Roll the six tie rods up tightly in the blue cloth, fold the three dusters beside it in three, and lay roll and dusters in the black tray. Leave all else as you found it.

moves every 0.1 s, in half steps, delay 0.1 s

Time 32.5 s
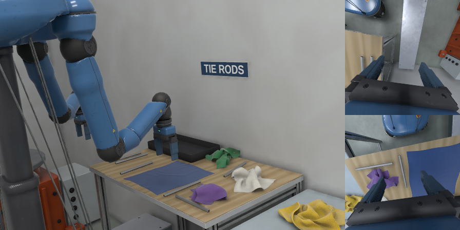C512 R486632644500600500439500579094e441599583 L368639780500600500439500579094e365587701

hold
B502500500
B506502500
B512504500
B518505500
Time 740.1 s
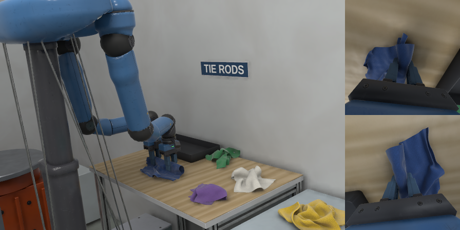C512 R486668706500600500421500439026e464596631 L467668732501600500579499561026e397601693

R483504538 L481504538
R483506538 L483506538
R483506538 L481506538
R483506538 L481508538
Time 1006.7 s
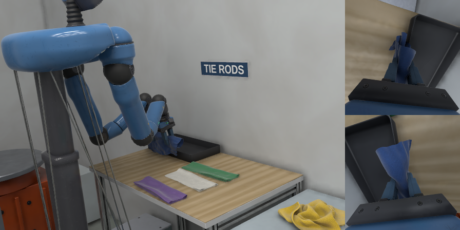C512 R486651760515598511423519439029e460615678 L467651784515598512576481562029e400625732

R527500527 L527500527500502500500
R525502527 L528502526
R525504522501504498500 L525504522
R522504521 L522504521
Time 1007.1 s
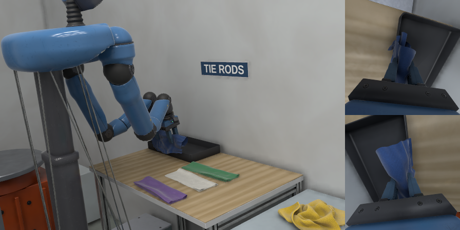C512 R491651765515598511423518439029e463611684 L472651790514598511577482561029e406623737

R520504520 L521506518
R521506518 L521506518
R521508518 L521508518
R521508518 L521508518
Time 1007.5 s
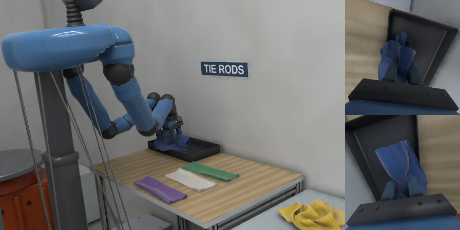C512 R497653771515598511423519440029e465607688 L478653795515598511577482561029e410620740

R521510518 L521510518
R521510518502502501500 L521510518
R521510518 L519510515
R521508518 L519510515
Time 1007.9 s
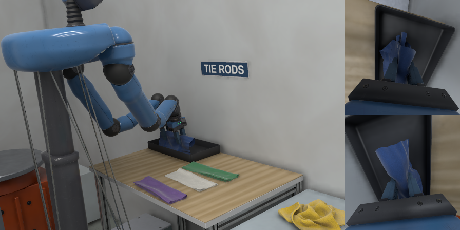C512 R501656774515598511423519440029e468603692 L482656799514598511577482561029e414618743

R519508515 L519510515501500498500
R518508514 L518508514
R511504509 L511504509
hold
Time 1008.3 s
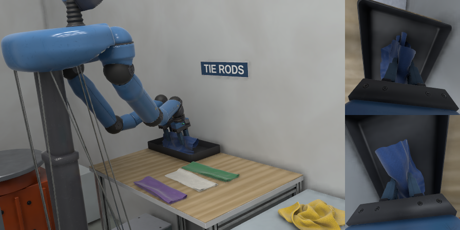C512 R506659779515598512422519440029e471598696 L487659803515598511577481560029e417616746

hold
R498496499500502500505
hold
hold
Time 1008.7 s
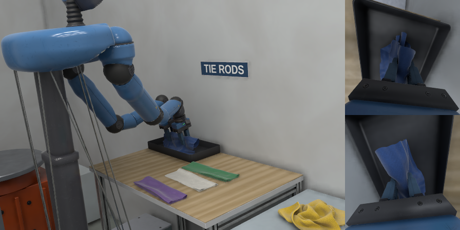C512 R507659779515598512422519440029e471597697 L488659804515598512577481560029e418615747

hold
hold
hold
hold
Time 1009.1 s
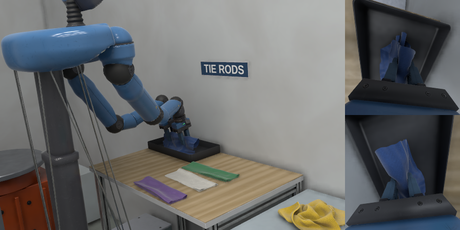C512 R507659779515598511422519440029e471597697 L488659804515598512577481560029e418615747

hold
hold
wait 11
R502488501 L500488500
R504478502503500499500 L504478502503500499500
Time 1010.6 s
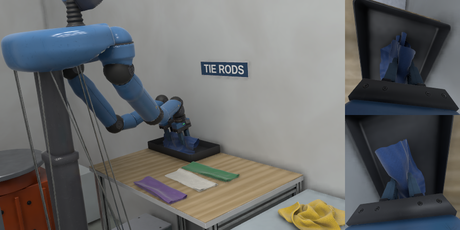C512 R507659779515598511422519440029e471597697 L488659804515598511577481560029e418615747

R505474502 L504474502
R504474502501502498500 L504476502501500498500
R505474504502502496500 L505474504502500496500
R506476507 L505476504
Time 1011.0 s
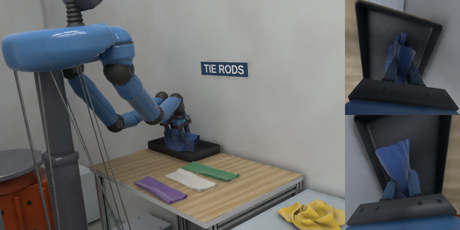C512 R508654780517598513423521440029e472597697 L489654804516598513577479560029e419615747

R508476506503502499500 L506476505501500498500
R510476507503502499500 L510476507502500496500
R512478508503502497500 L512478508503500497500
R513480510 L512480508503500497505
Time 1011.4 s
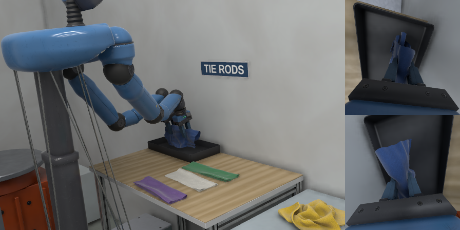C512 R510649781518597514423523440029e472596698 L491649806518597514577477560029e420613749

R515482511503502497500 L513482510502500495500
R515482511503502497500 L515482511502500495500
R515484511502502496500 L513484510
R513484510502502496500 L513486510503500497500
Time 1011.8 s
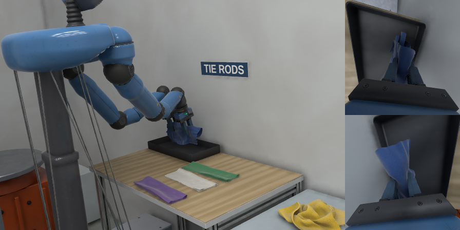C512 R513645784520597516424526441029e473594699 L494645809521597516576474559029e422612750

R508488506 L508490506
R502494501502500501505 L503494499501500498500
L499496497
hold
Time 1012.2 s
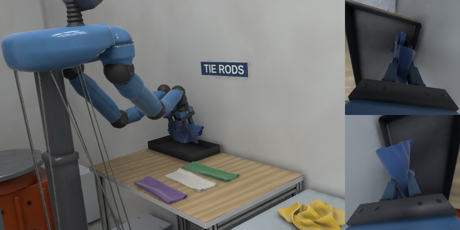C512 R515644785521596517424527441028e474592700 L496644810522596517576473559029e424611751

R500498500500502500500
R500498500500502500505
hold
hold
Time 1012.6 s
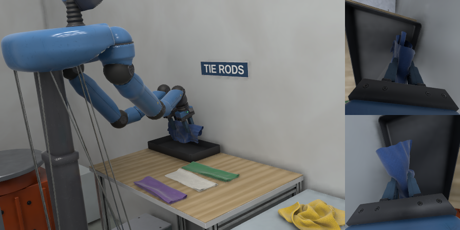C512 R515644785521596517424527441028e474592700 L496644810522596517576472559029e424611751

hold
hold
hold
hold
hold
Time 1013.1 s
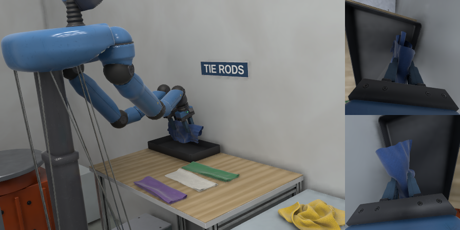C512 R515644785521596517424527441028e474592700 L496644810522596517576472559029e424611751

hold
hold
hold
hold
hold
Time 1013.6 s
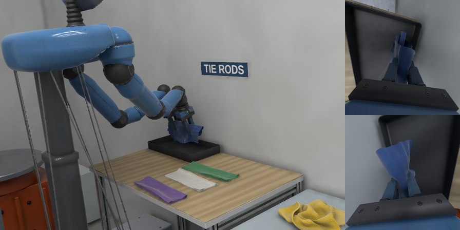C512 R515644785521596517424527441028e474592700 L496644810522596517576472559029e424611751

hold
hold
hold
hold
hold
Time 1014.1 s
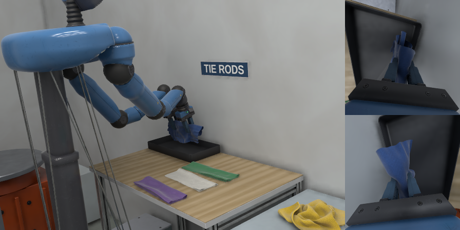C512 R515644785521596517424527441028e474592700 L496644810522596517576472559029e423611751

hold
hold
hold
hold
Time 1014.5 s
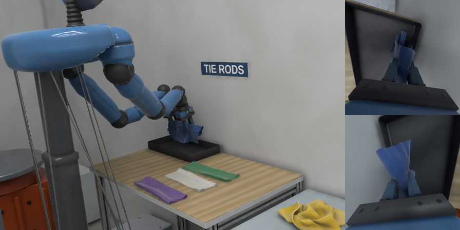C512 R515644785521596517424527441028e474592700 L496644810522596517576472559029e423611751

hold
hold
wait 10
R499500497 L499500497500500500500
R499510497 L497510497
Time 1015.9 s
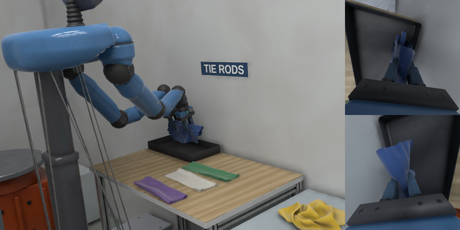C512 R515644785521596517424527441028e474592700 L496644810522596517576472559029e423611751

R499520497 L497520497499500502500
R495526496499502502500 L495526496
R494526495498502504500 L494526495499500502500
R490524493497500503500 L488524492498500504500
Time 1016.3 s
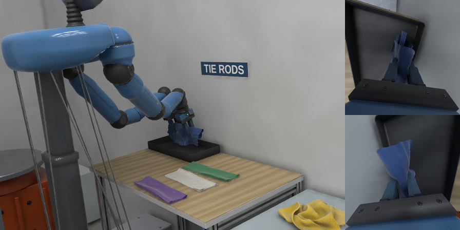C512 R514648785521596517424527441028e474593700 L495648809521596516576474560029e423611750

R485520489496500505500 L485522489497500503500
R482520486 L482520486497500503500
R482520486498502505500 L482518486498500504500
R482518486498502505500 L482518486498500504500
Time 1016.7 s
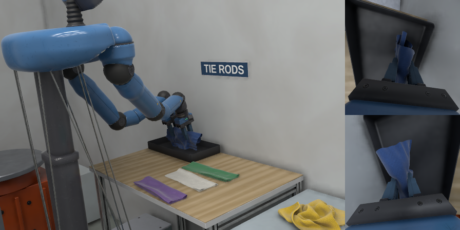C512 R512654783518597514423523440027e473594699 L492654807518597514576477560029e421613749

R482518486496500505500 L482520486496500505500
R482520486496500505500 L482520486496500505500
R482518487496500505500 L482518487497500503500
R482516487498500505500 L482516487498500504500
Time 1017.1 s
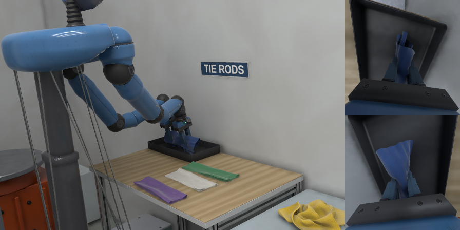C512 R508659780515598512422519440027e472596698 L489659804515598511577482561029e419615747

R482516486498502505500 L482516486498502505500
R484516486496502505500 L484514486496502505500
R485512489496500505500 L486512487497500503500
R487512490 L485512489497500503500
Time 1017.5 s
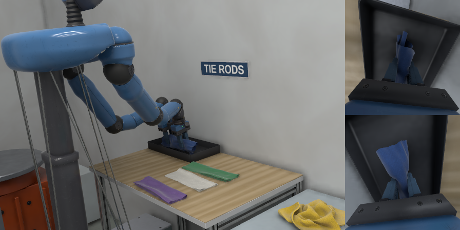C512 R504663777511599509421514440027e471598696 L485663801511599509578486561029e417616746

R487512490498500505500 L485512489496500505500
R485512489496500505505 L485512489498500505500
R488510488496500505500 L485512489498500504500
R487508490496500505500 L487510490497500503500
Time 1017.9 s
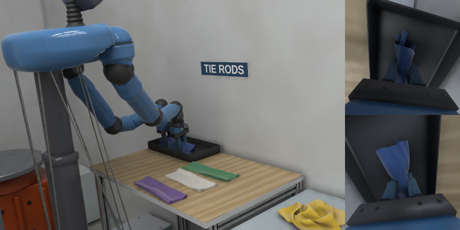C512 R501666775508599507421510439027e470599696 L482666799508599506578490561029e416617745

R491506491496502505500 L491508491496500505500
R491506491 L491506491
R491506491498500504500 L491506491498502504500
R491506491498500505500 L491506491498502504500
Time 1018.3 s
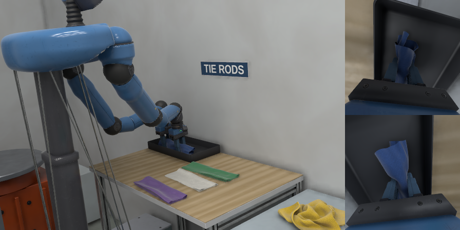C512 R499668773505600504421507439027e470599695 L480668797505600504578494562029e415617744

R491506491496500505500 L490506493497500503500
L494504495
hold
hold
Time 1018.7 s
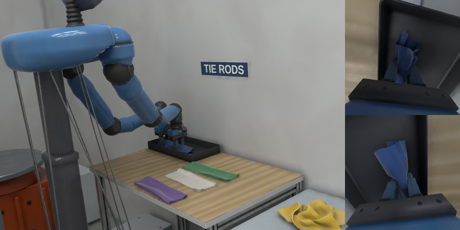C512 R497668772503600503421504439027e470600695 L478668796503600502579496562029e415618744

hold
R497502497 L496500498499500502500
R495498496498502504500 L495498496
R494498495 L494498495499500502500
R494498495499500502500 L494496495498500504500
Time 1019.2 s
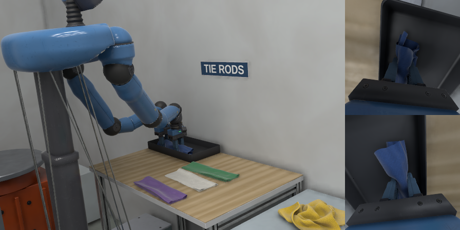C512 R497668771502600502421503439027e470600695 L478668796503600502579497562029e415618744

R492498494497500501500 L492496494
R492498494497500503500 L492498494499502502500
R494500495 L494500495
R495502496499500502505 L495502496499500502505
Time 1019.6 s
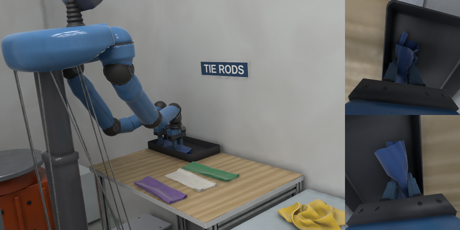C512 R495668770501600500421501439027e469601694 L476668794501600501579499561028e414618743

hold
L498502499
R498502499
hold
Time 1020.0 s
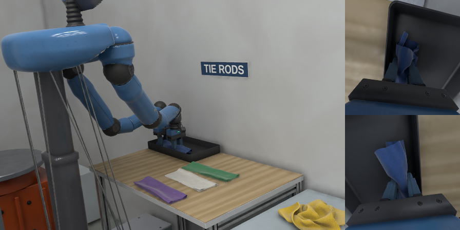C512 R495668770500600500421500439027e469601694 L475668794500600500579500561028e414618743

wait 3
R500502500500500500509 L498502499498500499508
hold
L500502500500500500500
hold
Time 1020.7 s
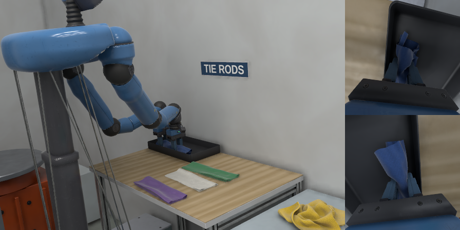C512 R495668770500600500421500439028e469601694 L475668794500600500579500561028e414618743

R500502500499500502510 L500502500500500500510
hold
R502498501500500500495 L500500500500500500495
L500498500
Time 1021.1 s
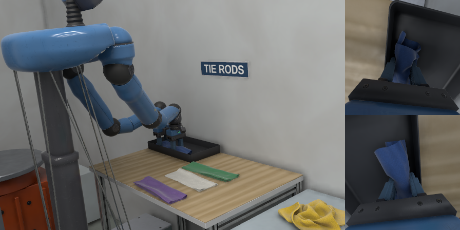C512 R494669770500600500421500439038e469601694 L475669794500600500579500562038e414618743

hold
R498498499500500500497
L500500500500500500496
R500500500
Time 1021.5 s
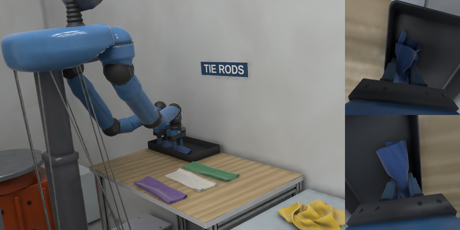C512 R495668770500600500421500439030e469601694 L475668794500600500579500562034e414618743

L500500500
hold
R500500500500500500504 L500502500500500500503
hold
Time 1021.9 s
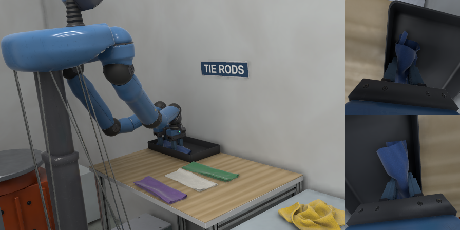C512 R495668770500600500421500439030e469601694 L475668794500600500579500562030e414618743

hold
R502500501 L502500501
R501500503500500500503 L502502501500500500507
R501500503 L502500501
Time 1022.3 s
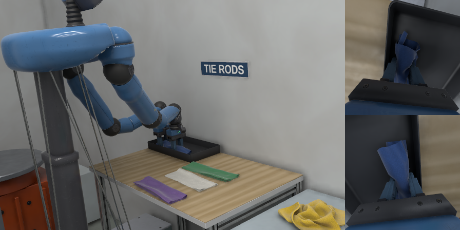C512 R495668770500600500421500439034e470600694 L476669794500600500579500562033e414618743

hold
R502498501 L502498501
R502498501500500500504 L502498501500500500503
hold
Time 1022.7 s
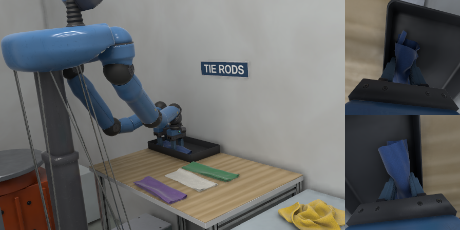C512 R495669770500600500421500439037e470600695 L476669794500600500579500561037e414618744

L500500500
hold
R502500501 L502500501
hold
